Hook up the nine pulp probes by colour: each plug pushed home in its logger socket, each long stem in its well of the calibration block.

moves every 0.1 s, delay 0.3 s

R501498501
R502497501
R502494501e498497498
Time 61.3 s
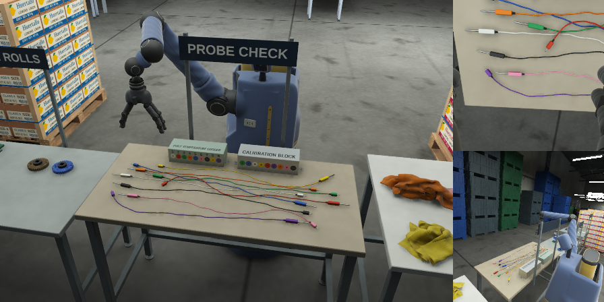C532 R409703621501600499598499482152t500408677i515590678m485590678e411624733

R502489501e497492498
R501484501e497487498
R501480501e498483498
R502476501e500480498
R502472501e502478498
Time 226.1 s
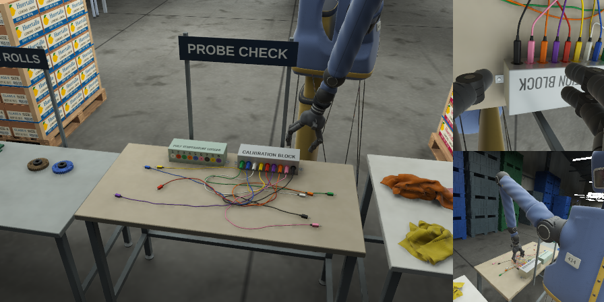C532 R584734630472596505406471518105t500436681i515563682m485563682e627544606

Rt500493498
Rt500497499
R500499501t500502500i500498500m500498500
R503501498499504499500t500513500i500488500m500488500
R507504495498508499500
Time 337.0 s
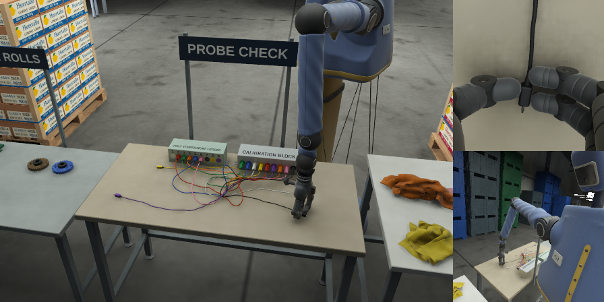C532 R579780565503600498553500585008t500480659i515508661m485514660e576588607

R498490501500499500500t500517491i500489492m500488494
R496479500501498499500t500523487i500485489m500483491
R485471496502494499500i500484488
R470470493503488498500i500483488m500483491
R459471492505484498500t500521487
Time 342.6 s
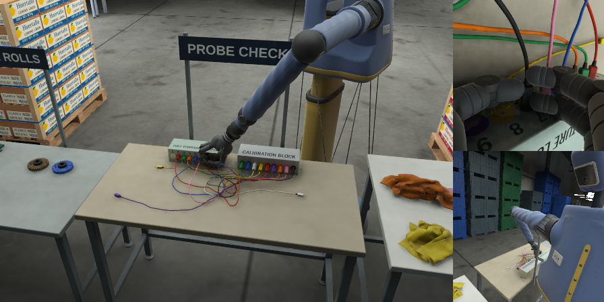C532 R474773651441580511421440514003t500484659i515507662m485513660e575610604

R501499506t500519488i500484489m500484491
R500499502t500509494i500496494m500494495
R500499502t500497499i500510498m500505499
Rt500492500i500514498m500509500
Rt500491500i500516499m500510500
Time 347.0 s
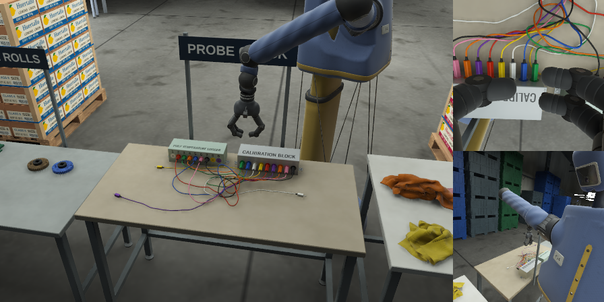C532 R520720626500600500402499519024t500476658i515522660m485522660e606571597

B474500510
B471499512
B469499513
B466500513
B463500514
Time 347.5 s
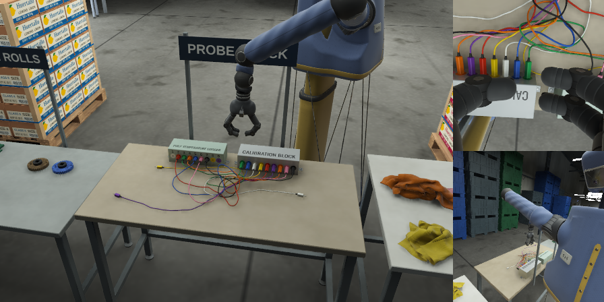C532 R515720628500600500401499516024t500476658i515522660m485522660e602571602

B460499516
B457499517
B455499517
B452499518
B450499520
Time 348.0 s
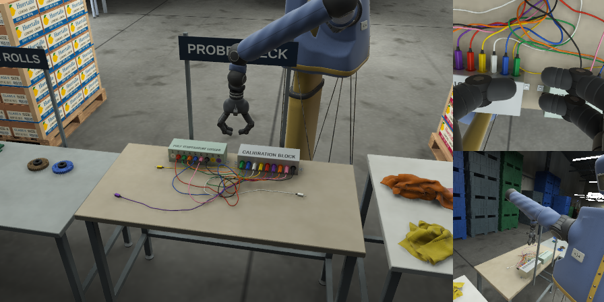C532 R508720631500600500401499511024t500476658i515522660m485522660e595571611

B447499521
B445499521
B443499522
B442499523
B440498524
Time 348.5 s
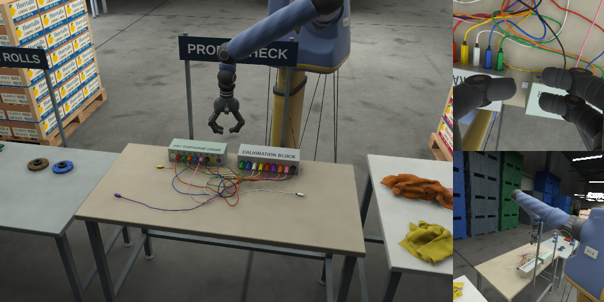C532 R497720634499600500400499503024t500476658i515522660m485522660e585571621

B437498524
B436499525
B435499526
B433498526
B432498526
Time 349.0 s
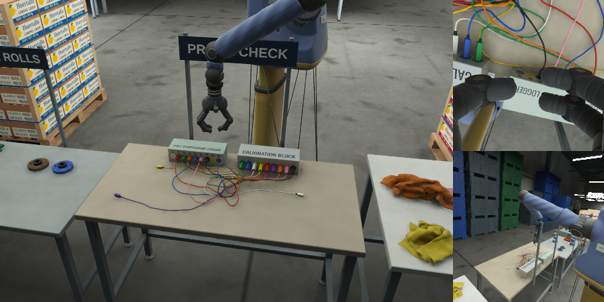C532 R483720638499600500400499494024t500476658i515522660m485522660e573571632

B431498527
B430498527
B429498528
B429498528
B428498528
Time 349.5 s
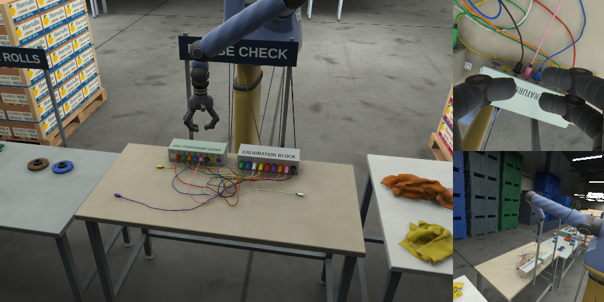C532 R468720640499600500401500484024t500476658i515522660m485522660e557571644

B427498528
B428498528
B428498529
B428498529
B428498528
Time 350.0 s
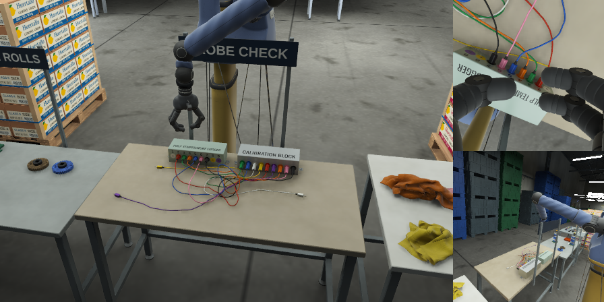C532 R451720641499600500404500474024t500476658i515522660m485522660e540571654

B428498528
B428498528
B429498527
B431498527
B432498527
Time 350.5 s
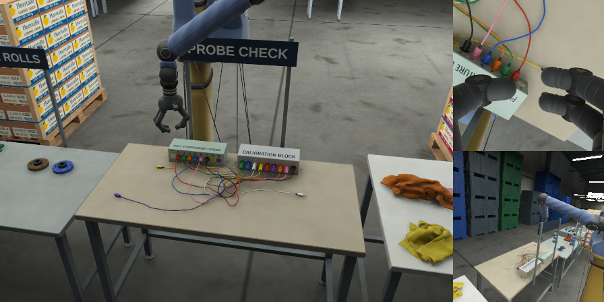C532 R435720640499600500407500463024t500476658i515522660m485522660e521571662

B433499526
B434499526
B435498526
B436498525
B438499524
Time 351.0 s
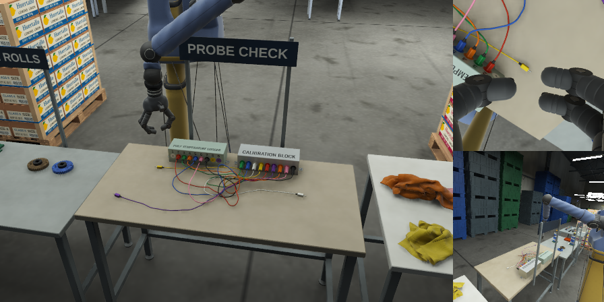C532 R419720637499600500411500454024t500476658i515522660m485522660e503571669

B440499523
B442498523
B444498522
B446499521
B448499520
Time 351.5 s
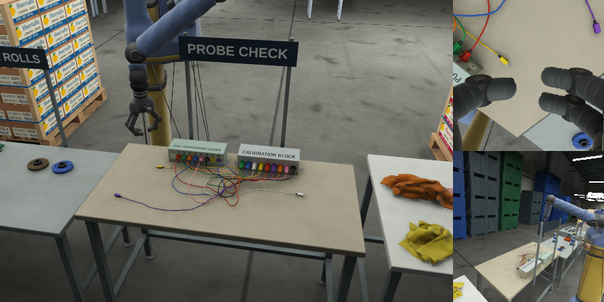C532 R405720633500600500416500446024t500476658i515522660m485522660e486571672

B451499519
B454499518
B456499518
B458500517
B461500515
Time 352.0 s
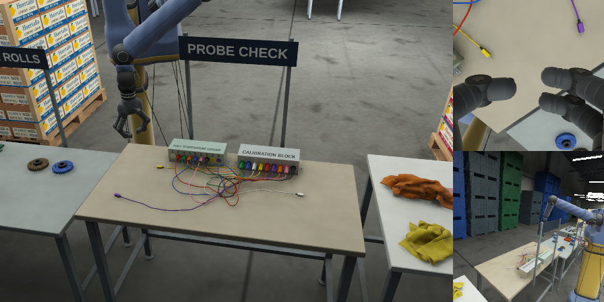C532 R394720629500600500420500440024t500476658i515522660m485522660e472571674

B464499514
B467499513
B470500512
B473500511
B475500509
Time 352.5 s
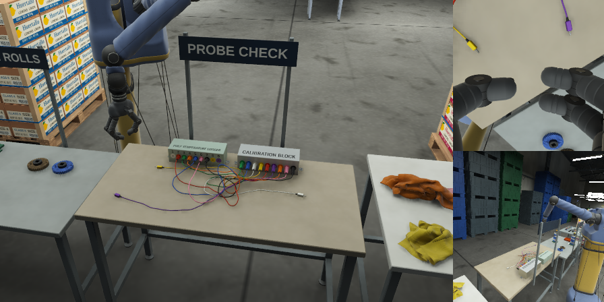C532 R386720625500600500424500435024t500476658i515522660m485522660e462571675

B479500508
B482500507
B485500506
B488500505
B492499503
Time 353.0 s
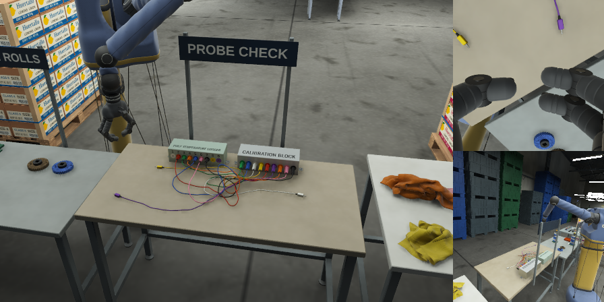C532 R381720623500600500426500432024t500476658i515522660m485522660e455571675

B495499502
hold
hold
hold
hold
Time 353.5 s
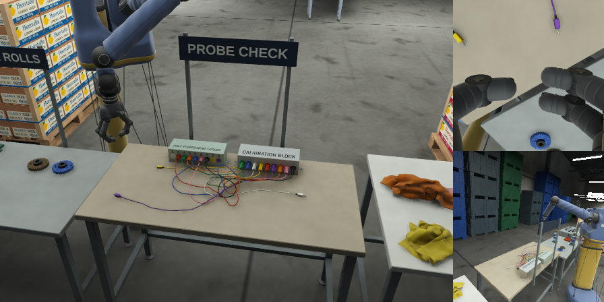C532 R379720621500600500427500431024t500476658i515522660m485522660e453571675

hold
R500500502500499500500t500499500i500501500m500501500
R507507508500495500500i500502500
R515515515500490500500
R523522522500485501500
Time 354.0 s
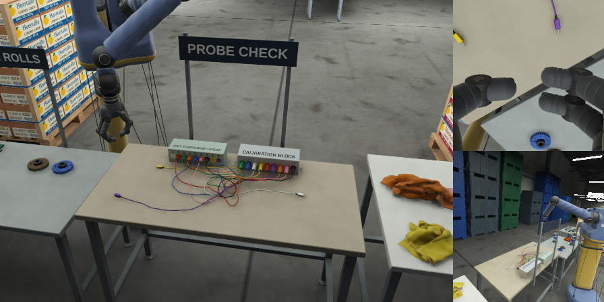C532 R379720622499600500427500431024t500476658i515522660m485522660e453571675

R527526527500482501500
R529528528501481501500
R528529528501481501500
R528529528501481501500
R528528528500481501500e500499501
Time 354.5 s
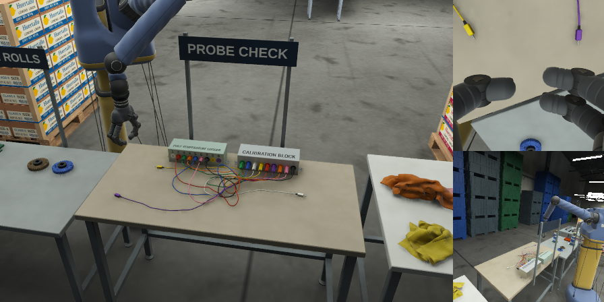C532 R390731632499600500446499416026t500475659i515524661m485523660e459571679

R529528527500481500500e498498499
R528527527501482500500
R522523523501484501500
R517517517500488501500
R509508510500494500500
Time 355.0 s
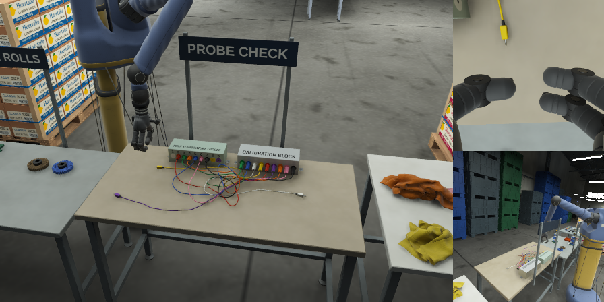C532 R407748647498600500480500402026t500475659i515524661m485523660e462571682

R502501504
hold
hold
hold
hold
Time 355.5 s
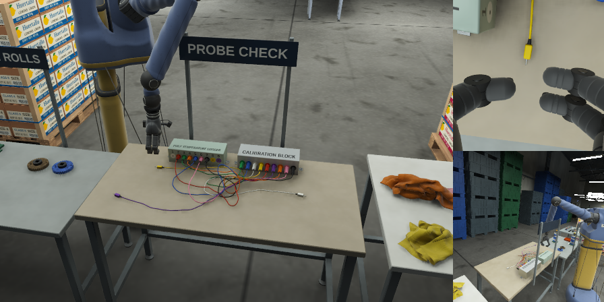C532 R413754653497600500494500400026t500475659i515524661m485523660e464573682

R499499500
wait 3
R508503501500496500500m500501500
R516507501500492500500
R514510501500493500500
R508512502500496500500
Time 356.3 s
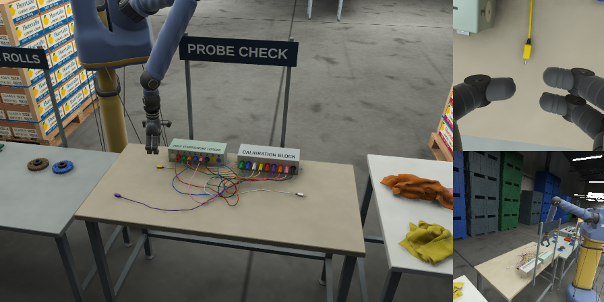C532 R413754652497600500495500400026t500475659i515524661m485523660e464573682

R502513501
R499514500
R499515501
R498515501e496516491
R499514501
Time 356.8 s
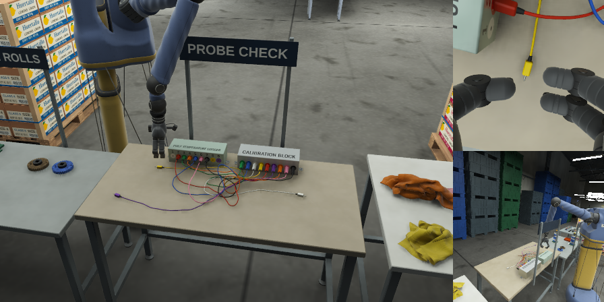C532 R419761652497600500503500400026t500475658i515524661m485524660e463577680

R499514501
R499515501e483510484
R498515500e477508481
R498515501e480511483
R498515501t500504500i500495500m500496500
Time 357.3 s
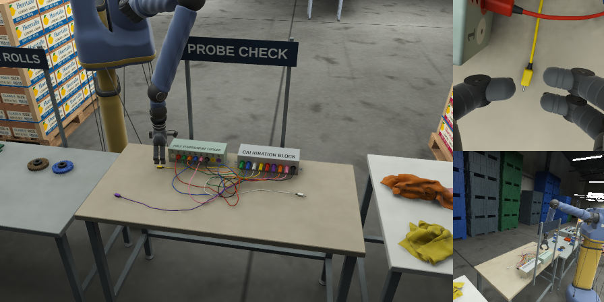C532 R419770653497600500503500400026t500475658i515524661m485524660e459583675

R499514501t500505500m500495500
R500513501i500494500m500495500
R499507501t500503500i500494499m500495499
Rt500503500i500494500m500495500
Ri500495500m500495500
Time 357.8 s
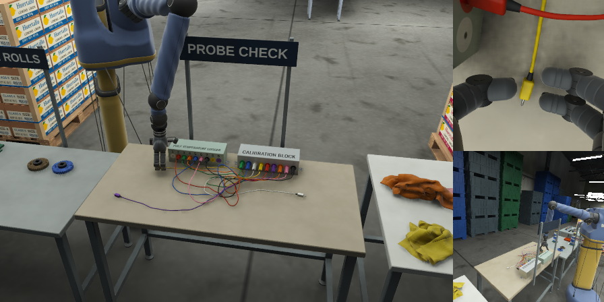C532 R419779653497600500503500400019t500478658i515520661m485521660e452588669

Rt500503500i500495500m500495500
R499499500t500504500i500495500m500495500
Rt500504500i500495500m500495500
Rt500499500i500495500m500499500
Ri500494499m500501499
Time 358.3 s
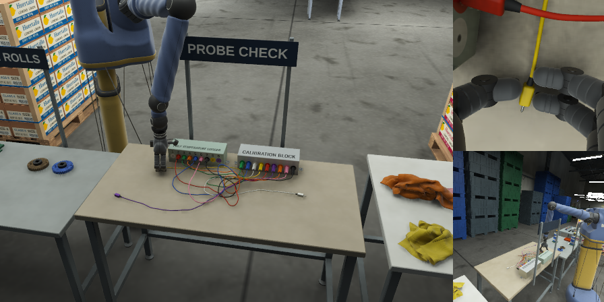C532 R419780653497600500503500400009t500482659i515513660m485514660e452589669

Rt500501499i500498499m500498499
Rt500510495i500494495m500492496
R499499501t500517490i500489492m500486493
Rt500521486i500484489m500483490
Rt500520487m500483490
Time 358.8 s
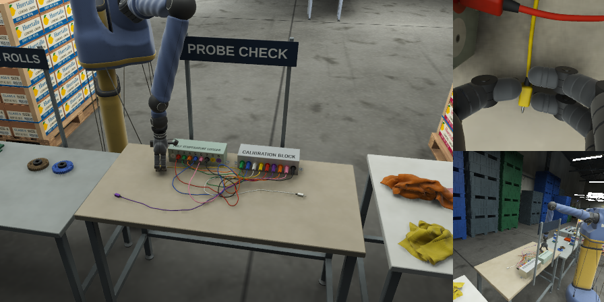C532 R419780652497600500503500400007t500482659i515509661m485513660e452589669

R495495498t500520487
R487490494m500482490
R478489489t500520487
R472491485500502499500i500484490
R468494483500503499500
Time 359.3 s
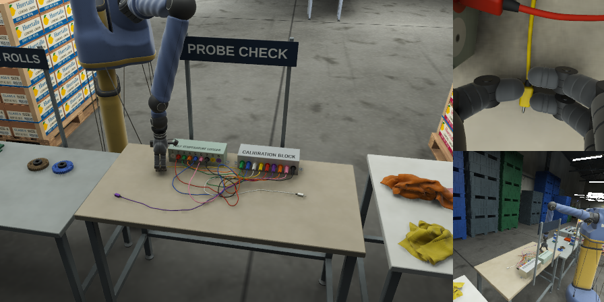C532 R418780652497600500503500400004t500484658i515508660m485512660e452588669

R467496483500503499500
R466497483500502499500
R467496482500502498500
R469496481499503498500
R472496481
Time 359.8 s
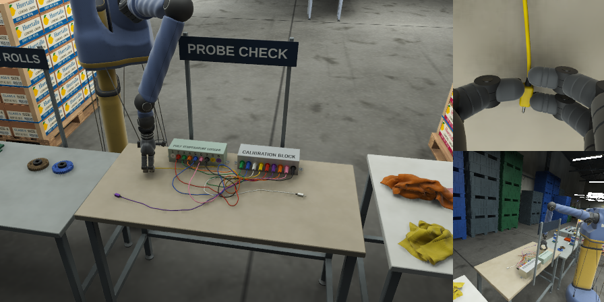C532 R403777643498600500499500400004t500484659i515509660m485512660e447591665

R477497478
R484496474500500499500
R492495469500498499500
R499496465500496500500
R505495462500495500500
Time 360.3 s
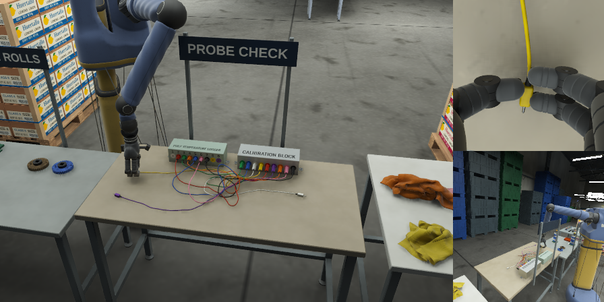C532 R388775631500600500497500400004t500484659i515508660m485512660e442597661

R509495460499495500500
R511493462499495500500
R512490466499496500500e496509497
R514485472
R516480479
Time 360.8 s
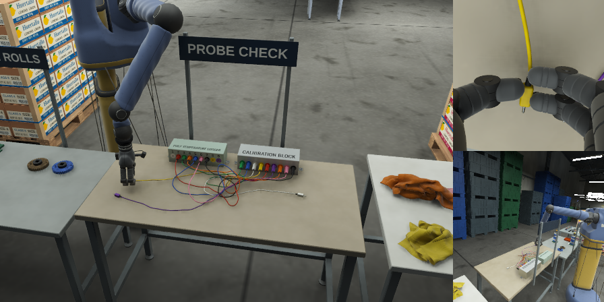C532 R390774611500600500504500400004t500484659i515508660m485512660e439600659

R518472488500502499500
R520465497500505499500
R522460504500508500500
R524456508500509500500
R524455510500509500500
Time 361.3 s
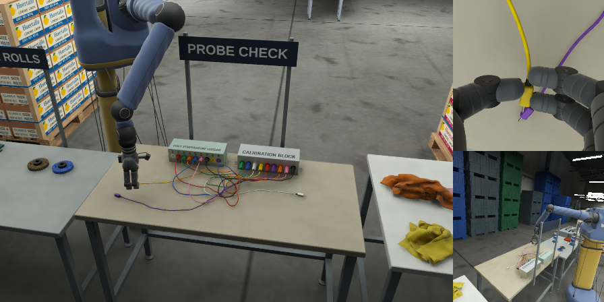C532 R399763599500600500505500400004t500484659i515508660m485512660e444594663

R523456511500509500500
R520459510500508500500e515478517
R517465508500507499500e511482514
R511477505501505500500
R504490502501502500500
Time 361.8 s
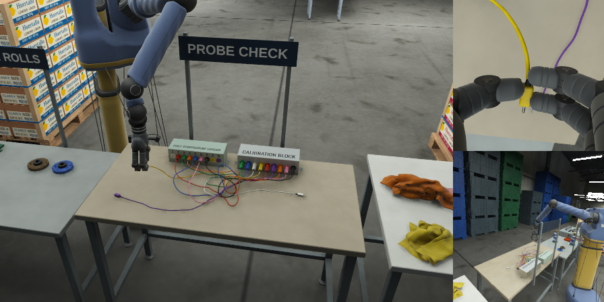C532 R412740603500600499488499401004t500484659i515508660m485512660e457577675

hold
R498499501
hold
hold
B501500499
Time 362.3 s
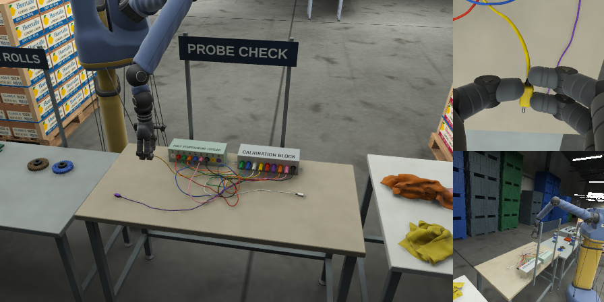C532 R416732604500600500482500402004t500484659i515508660m485512660e459573678

B503500498
B506500497
B509501496
B512501495
B514501494
